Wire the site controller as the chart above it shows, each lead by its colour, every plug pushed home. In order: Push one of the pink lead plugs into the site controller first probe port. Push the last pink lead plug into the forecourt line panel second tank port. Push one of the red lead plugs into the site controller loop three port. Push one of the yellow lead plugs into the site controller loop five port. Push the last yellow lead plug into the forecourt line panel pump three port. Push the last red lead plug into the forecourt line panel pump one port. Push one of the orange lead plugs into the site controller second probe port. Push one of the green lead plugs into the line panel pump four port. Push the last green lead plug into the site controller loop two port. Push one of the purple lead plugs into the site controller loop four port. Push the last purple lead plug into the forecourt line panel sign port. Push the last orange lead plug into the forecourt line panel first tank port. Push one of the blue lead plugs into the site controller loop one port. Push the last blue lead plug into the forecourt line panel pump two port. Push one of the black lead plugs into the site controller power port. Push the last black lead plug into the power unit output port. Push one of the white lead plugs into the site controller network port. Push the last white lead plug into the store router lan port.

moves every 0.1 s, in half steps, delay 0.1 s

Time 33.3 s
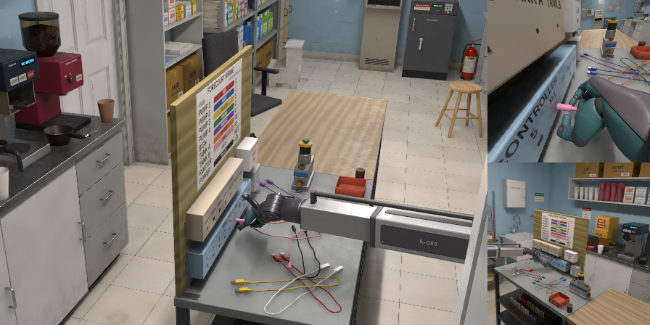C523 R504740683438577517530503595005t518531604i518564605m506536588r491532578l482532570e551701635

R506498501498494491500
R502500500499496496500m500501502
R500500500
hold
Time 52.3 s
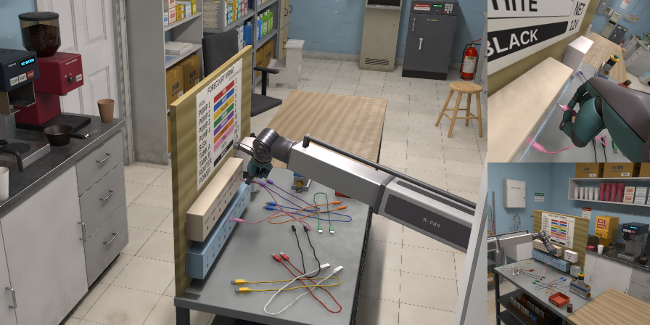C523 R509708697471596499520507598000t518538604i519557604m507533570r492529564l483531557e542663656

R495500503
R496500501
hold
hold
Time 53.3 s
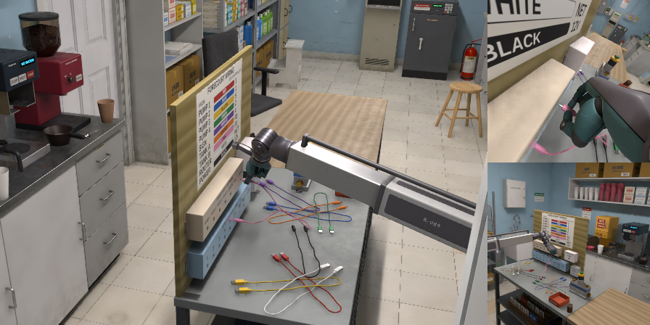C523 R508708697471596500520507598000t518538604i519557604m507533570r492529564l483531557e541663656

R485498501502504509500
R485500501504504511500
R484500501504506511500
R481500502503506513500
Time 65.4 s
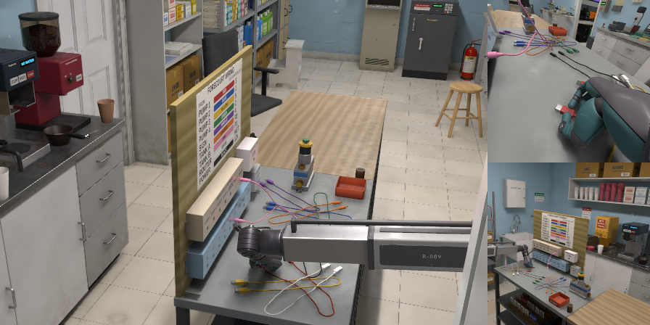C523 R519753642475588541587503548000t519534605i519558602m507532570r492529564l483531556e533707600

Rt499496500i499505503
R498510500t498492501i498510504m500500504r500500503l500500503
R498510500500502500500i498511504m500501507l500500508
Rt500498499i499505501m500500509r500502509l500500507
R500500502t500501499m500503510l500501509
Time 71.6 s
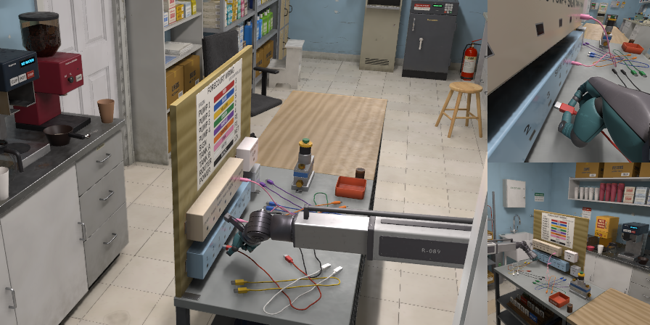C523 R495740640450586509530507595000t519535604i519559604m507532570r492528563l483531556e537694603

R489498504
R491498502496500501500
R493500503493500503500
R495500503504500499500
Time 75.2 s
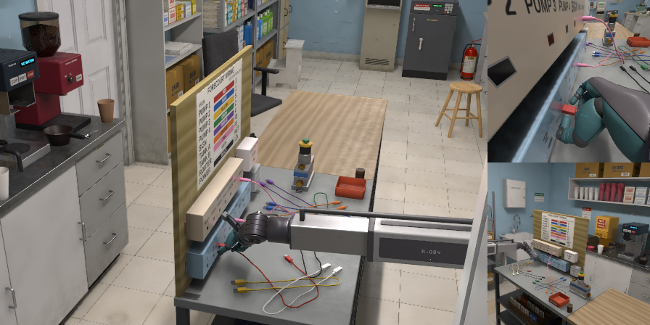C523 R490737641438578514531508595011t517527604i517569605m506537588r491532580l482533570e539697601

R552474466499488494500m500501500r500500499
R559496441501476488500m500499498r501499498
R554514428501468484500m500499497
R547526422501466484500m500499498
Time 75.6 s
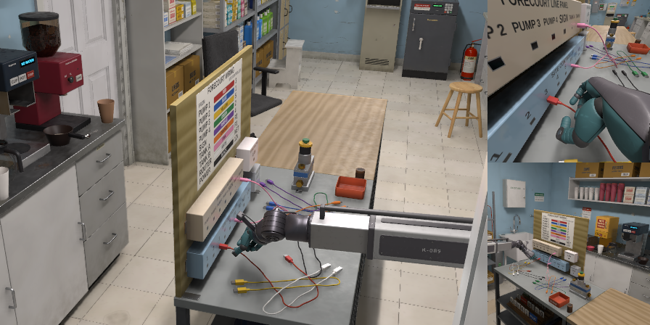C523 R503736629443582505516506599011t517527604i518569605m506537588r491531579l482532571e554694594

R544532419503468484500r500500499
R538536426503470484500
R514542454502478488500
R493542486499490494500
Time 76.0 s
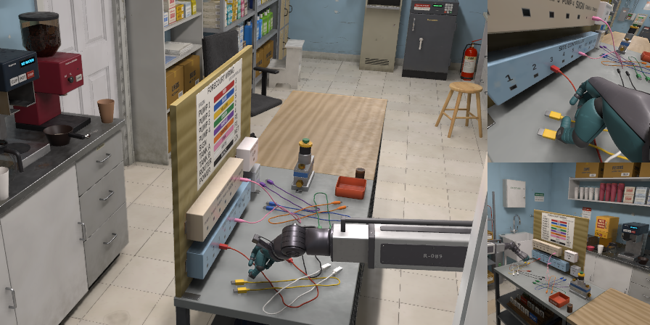C523 R510744614452588496495502600011t517527604i518568605m506537587r492531579l482532571e563698584

R488530499498496498500
R494512501
R498504502
hold
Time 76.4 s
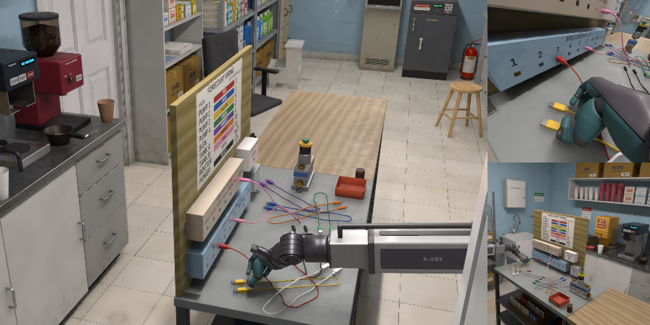C523 R508748613453588495494503600011t517527604i518568605m506537587r492531579l482532571e561701584

hold
hold
R499510522500498498500t500501500i500499500
R498518538500496498500t501505498i501495498m500499498r500499498l501500499
R498522528500496500500t500501500i500499500m500499500r500500499l501500500
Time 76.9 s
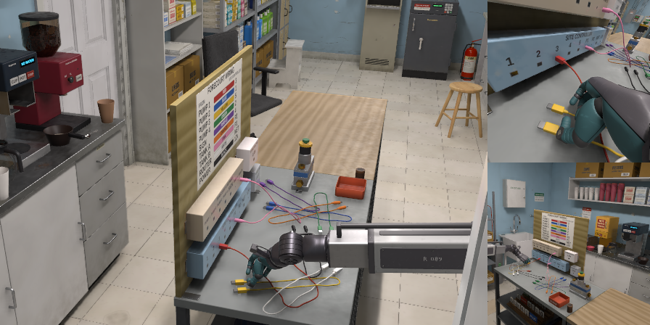C523 R508750617454588494492503600009t517528604i518567605m506536586r492531578l482532570e561703588

R498522510t501505499i501496499m500499498r500499497l501500499
R500518502t500499501i500501501m500500501r499500500l500500501
R500514502
R500508502i499502501r500500501
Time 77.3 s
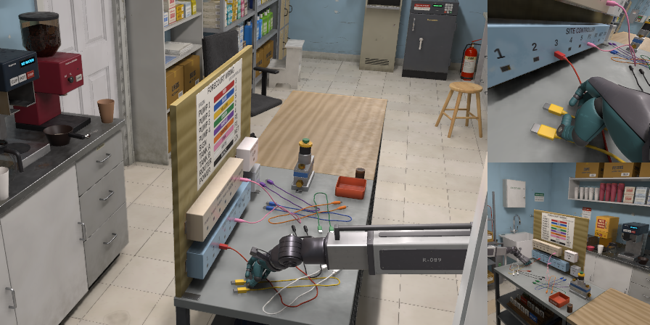C523 R508754619453588494491502600006t518530604i518566605m506536586r491531578l482532570e561706589

hold
R499504494
R499504487t499498500r500500499
R492502488
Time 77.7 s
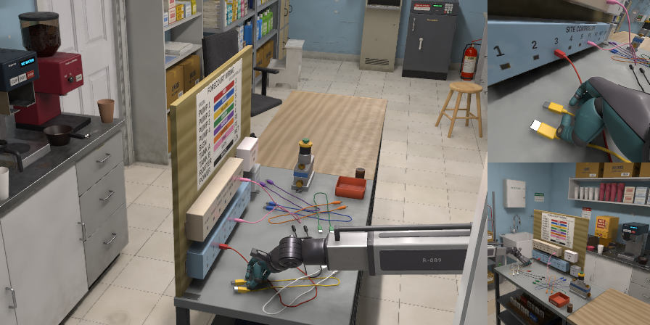C523 R508754617454588494491503600007t518529604i518567605m506536587r491531579l482532570e561707588

R483502492
R476502497
R475500501
R483500503
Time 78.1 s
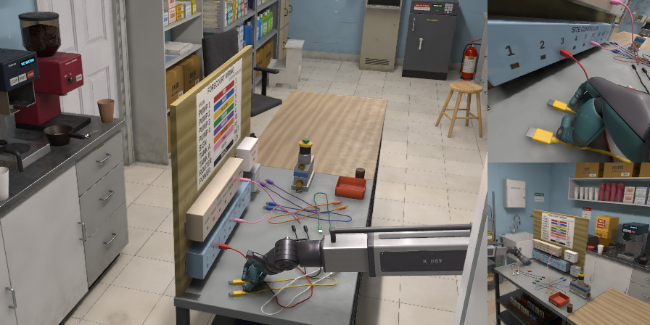C523 R504754616454588494491502600009t517528604i518567605m506536587r491531578l482532570e557707588

R493500505t500501500
R497500505l501501501
R497502504
hold
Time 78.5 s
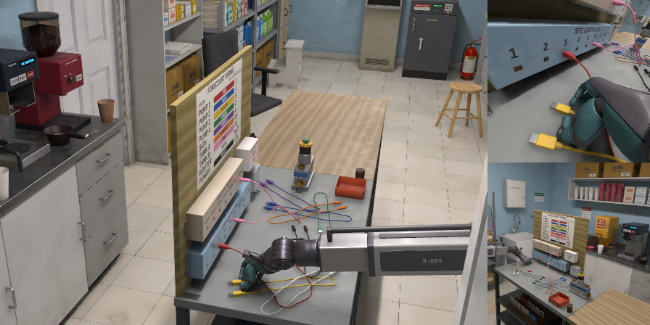C523 R503754617454588494491502600008t517528604i518567605m506536587r491531579l482532571e556707588

hold
hold
R500494502
R500488502
R492490500
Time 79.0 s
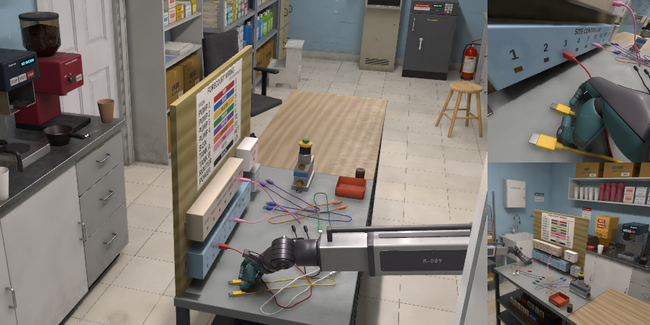C523 R503753617454588494491502600008t517528604i518567605m506536587r491531579l482532571e556706588

R486498499
R488506499
R496510501
R500510502
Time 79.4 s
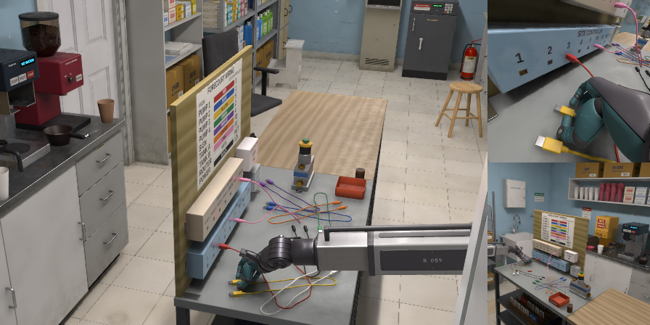C523 R501754616454588494491502600008t517528604i518567605m506536587r491531579l482532571e554706588

R500506502
hold
R500502500
hold
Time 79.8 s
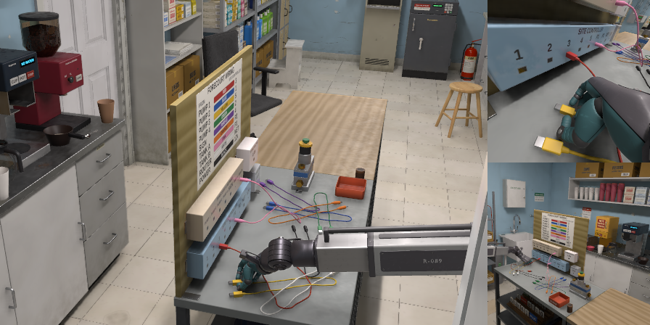C523 R501754616453588494491502600008t517528604i518567605m506536587r491531579l482532571e554707588

hold
hold
hold
R500504502498498500500t500501500i500499500l500499500
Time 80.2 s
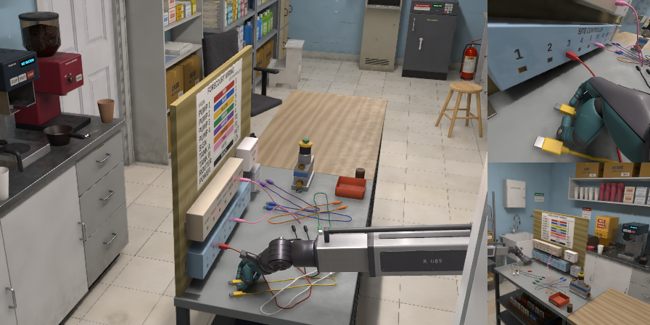C523 R501754616454588494491502600008t517528604i518567605m506536587r491531579l482532571e554707588

R500506502t501504498i501495498m500500498r500499497l500500499
R500508500t501510496i502490495m500499496r500499496l501499497
R500508500t502516493i503485492m500498496r500499496l502499496
Rt502517493i503485492m500498496r500499496l502499496
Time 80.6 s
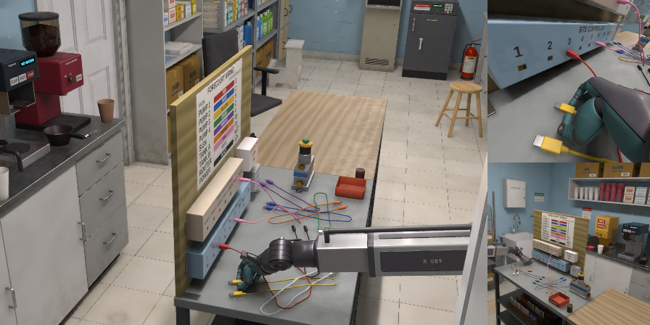C523 R501755616454588493490503599000t518534602i519559601m506535583r491531576l482531568e555708588

Rt501515494i502488494m500498496r500499496l502500496
Rt501516492i502487493m500499496r500499496l501500496
Rm500499496r500499496l501499496
Rt501517490i502485491m500499496r500499496l501499496
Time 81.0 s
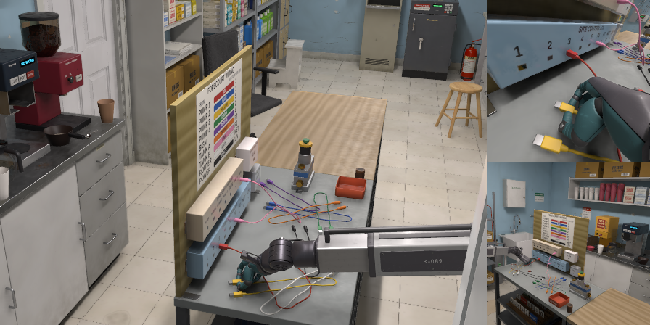C523 R501755616454588493490503599000t518536603i521559602m507533578r492529572l483531562e555708588

Rm500499496r500499496l501500497
R498498502m500499496r500499496l500500498
R500492502m500499496r500499496l500501498
R500486502t502515490i502486491m500500496r500500496
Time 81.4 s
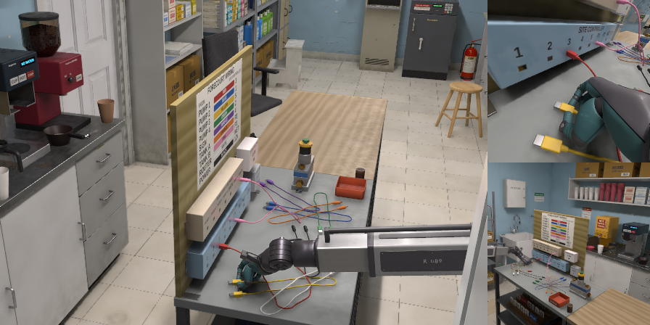C523 R501754616454588493490503599000t517536603i520559603m507532573r492528568l483530558e555707588

R500482502t501511493i501490494r500500496l500501498
R500476502t501507496i500493497m500500497
R500468502m500500498r500500497
R500460502r500501498
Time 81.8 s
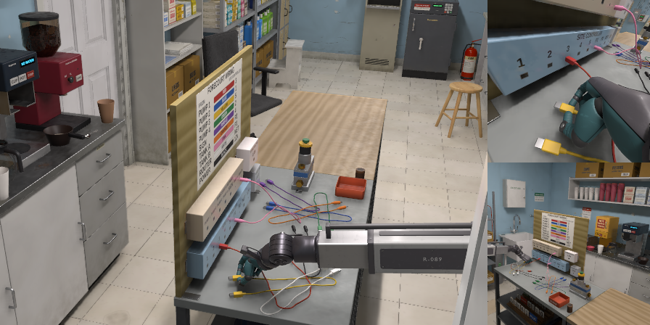C523 R501749616454588493490503600000t518536604i519560604m507532570r492528564l483531556e555702588

R498460502
R498476502
R500494502
hold
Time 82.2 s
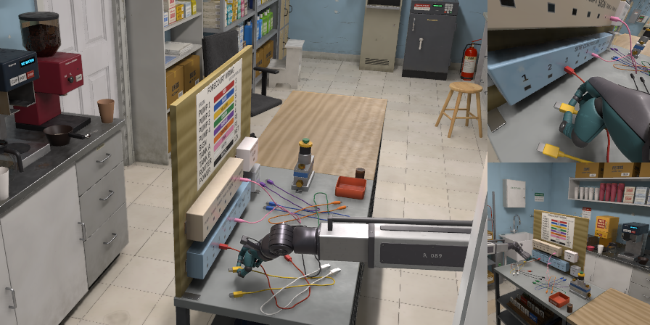C523 R501743616454588493491503600000t518536603i519560604m507532569r492529564l483531556e555698588

hold
R504480521
R507460544500502500500
R512458568500506502500
R516468587500510502500
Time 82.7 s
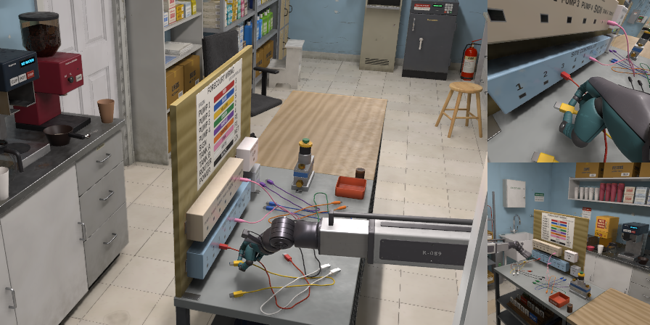C523 R503738623453588493492503600000t518536603i519560604m507532569r492529564l483531556e556692595

R519480596500514502500
R520494600497518504500
R519506602497522505500t501509494i502490494l501500501
R519516602499528506500t501507496i502492496
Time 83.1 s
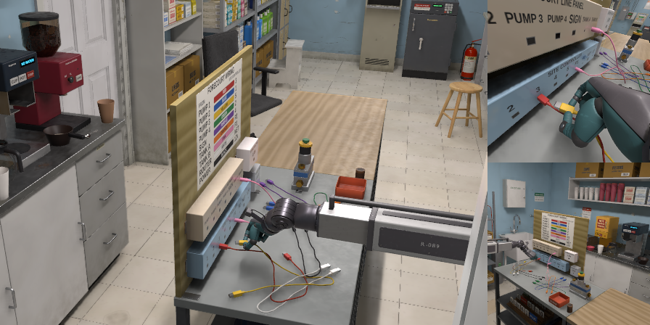C523 R507734644451587497503505600000t518536603i519560604m507532569r492529564l483531556e557691611

R512522597499532506500t501509495i502490495
R502524586498532508500t501511493i502489493
R481518559499522506500t501513492i502487492
R465512531500512502500t502515491i503486491
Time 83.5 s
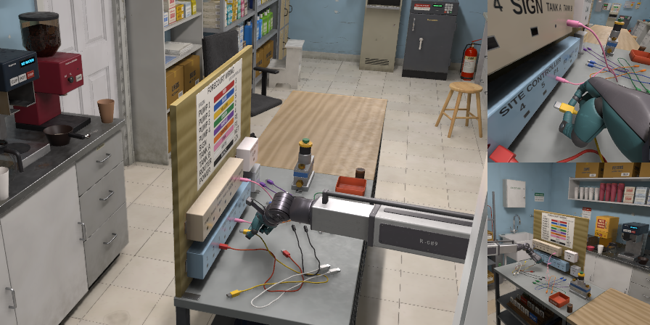C523 R508739664447584507525508597000t518536603i519560604m507532569r492529564l483531556e553695623

R471508512t502514492
R485504503t501509495i499491495r500500498l501500500
R496500501t501507495i500493496
hold
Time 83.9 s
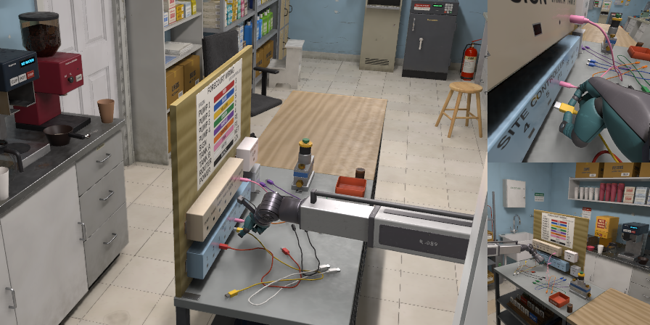C523 R503740667447584509528508596000t518536604i519560604m507532569r492529564l483531556e548696625

Rl500500501
hold
hold
hold
R493496505498496491500
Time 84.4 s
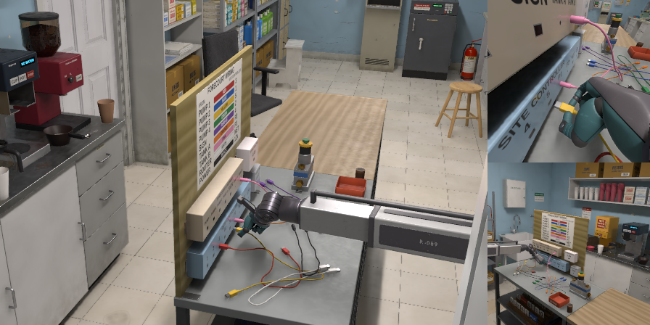C523 R503740667447584509528508596000t518536603i519560604m507532569r492529563l483531556e548696625

R488494508495492485500
R489496506496492489500
R491498504496496497500
R491500502493500503500
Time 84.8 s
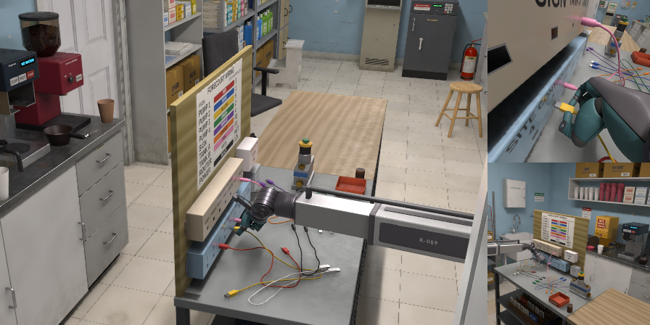C523 R501739668452588504524509597000t518536603i519560604m507532569r492529563l483531556e544693628

R491500502493500503500
R493500503507500497500
R495500503518500494500
R496500501509500498500t501508495i502491495r499500499
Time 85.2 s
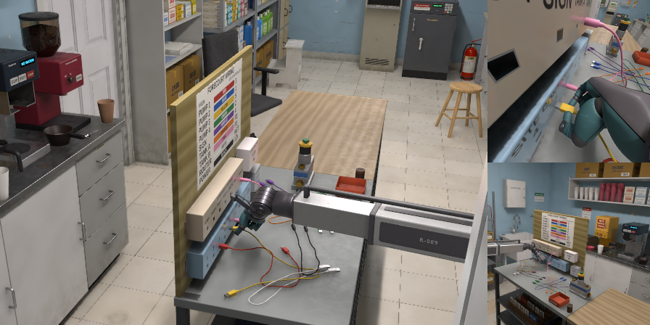C523 R500739669454588507524505597000t518536603i519560604m507532569r492529563l483531556e543694627

R496500501493500503500t501510494i502489494
Rt501512493i502488492
Rt502514492i503486492
Rt502515490i503485490
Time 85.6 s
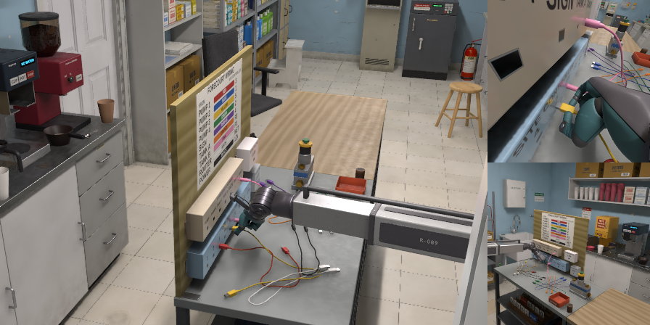C523 R500739669453588505524508597000t518536603i519560603m507532569r492529563l483531556e543694628

Rt503517489i504484489
Rt502517489
Ri503483489
R491500502499502504500t503518488i504483488
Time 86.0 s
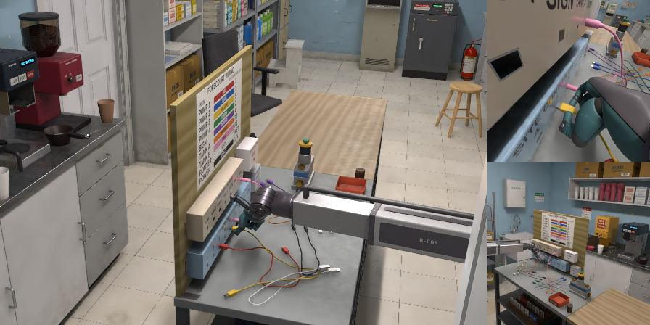C523 R500739669453588505524508597000t517536603i519560603m507532569r492529563l483531556e543694628

R487500501500504508500
R485502503502504511500
R483502503504504511500
R481502502506504511500
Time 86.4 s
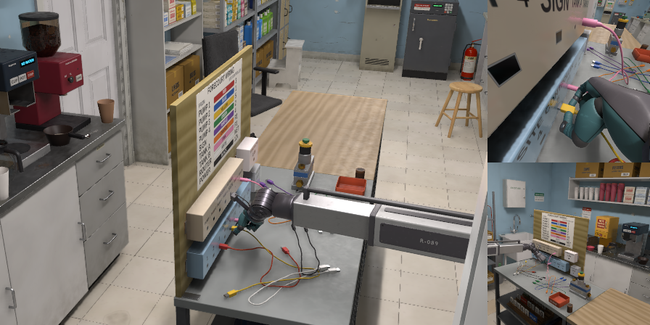C523 R499739669447584508527508596000t517536603i519560603m507532569r492529563l483531556e543695627

R479502504505504513500
R477502503505506513500
R477502503503506513500
R483502503502502509500
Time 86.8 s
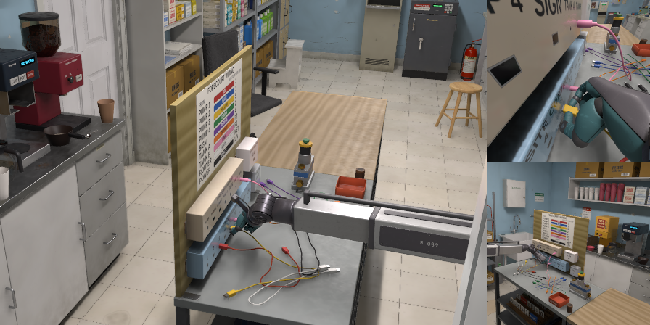C523 R496739670439578513531508595000t516537603i519560603m507532569r492529563l483531556e543698625

R485502501
hold
hold
R494502501500494500500t502509495i502491495
R500502500502490500500t500499500i500499500r500500501l501500500
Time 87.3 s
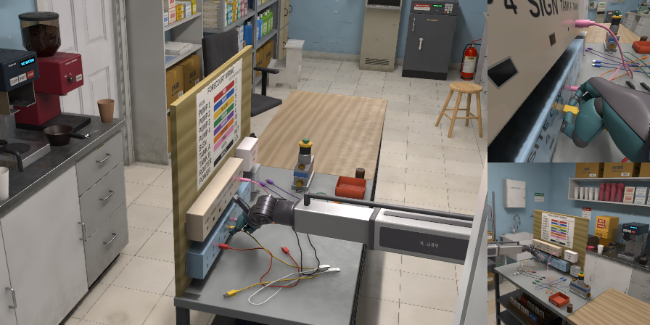C523 R496739670438577513530508595000t516537603i519560603m507532569r492529563l483531556e544699626

Ri500501500r500501500l500500499
R498500500500498498500r500500499l499500500
Rt500499500i500501500r500500499l500500501
Rt500498500m500500501r500500501
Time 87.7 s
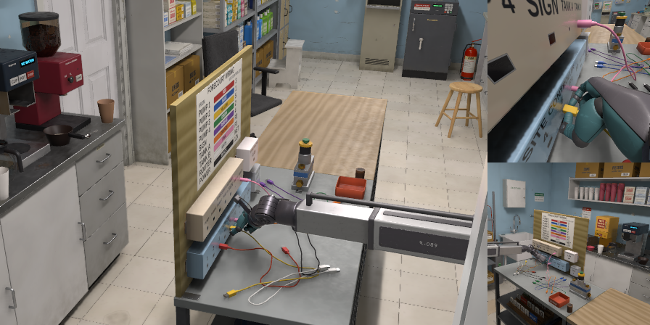C523 R496739669437577511526507596000t516535603i519562604m507532569r492529563l482531556e545699626

Rt499494500i499504501m500500502l501500502
Rt501492500i499507501m500502509r500500503l500500508
Ri499507501m500501511r500499506l500499508
Ri499503501m500502511r499501509l500500506
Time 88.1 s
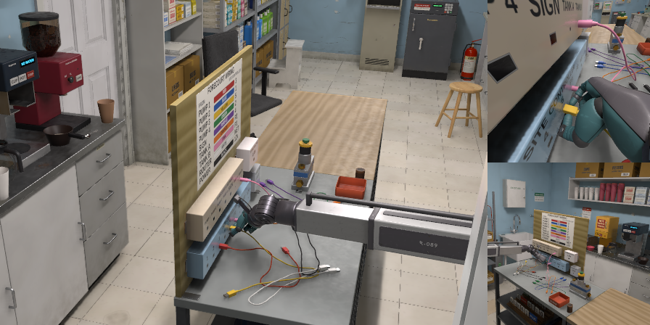C523 R496739669437577511526507596007t516529603i518568605m507533575r492529567l482531560e545699626

Ri500499501m500503508l501500505
Rr499502505l501500504
Ri500499500m500502504r500501503l500500504
Rt500500501m499502504r500501503
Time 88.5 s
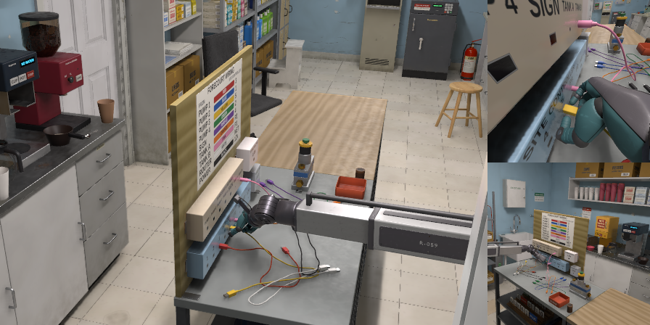C523 R496739669437577511526507596010t517527603i518568606m507535584r491530575l482530566e545698626

Rm499502504r500501502l500501502
Rm499502504
Rl500501502
R502500500m500502504
R515484497l500501502
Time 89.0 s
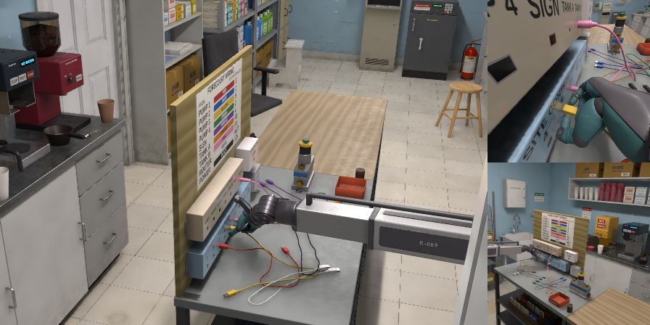C523 R496739669438577511526507596011t517527604i517569606m506536587r491531578l482531569e546698626

R531466490500498500500
R538466467499488496500m500499499
R534478444498478489500m500499498
R517486428499472487500m500499498
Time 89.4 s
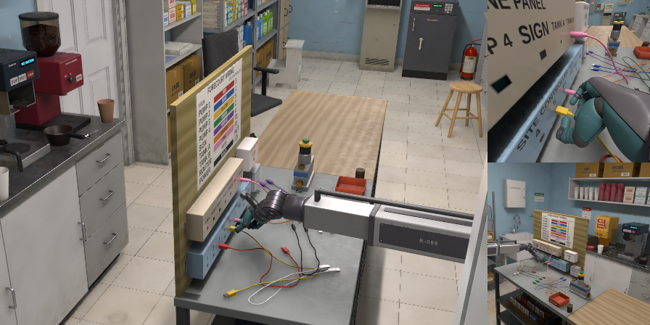C523 R503733664439579507521507598011t517527604i517569606m506537589r491531578l482532570e554692621

R505492419501468488500
R499494416501468488500
R500494414501468486500
R498496414503468486500
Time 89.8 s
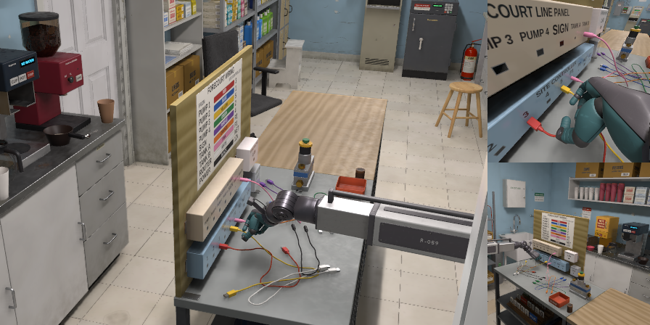C523 R505731645447584494498505600011t517527604i517568605m506537588r491531578l482532570e559688610

R499502416502468488500
R499512416502468488500
R499520416503468486500
R499528418505468487500
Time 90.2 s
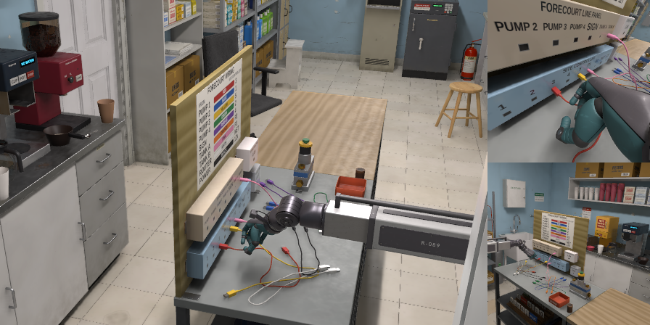C523 R505732625458590485474504597011t517527604i517568605m506537587r491531578l482532570e560688598

R497534420504468489500
R494538423504468489500
R492540431506470489500
R489540455503480495500
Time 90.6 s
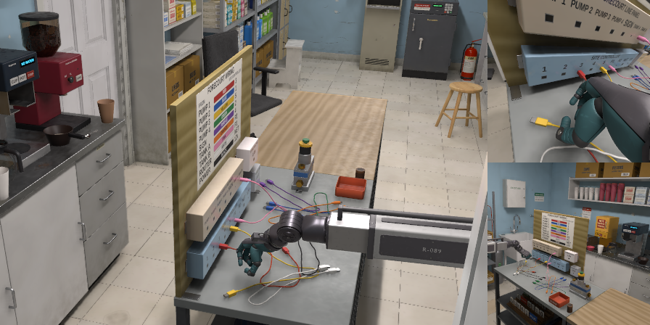C523 R505740607471594481452503588011t517527604i517568605m506537587r491531578l482532570e560693588

R487538477500490498500
R489524494
R494508499
R498502502
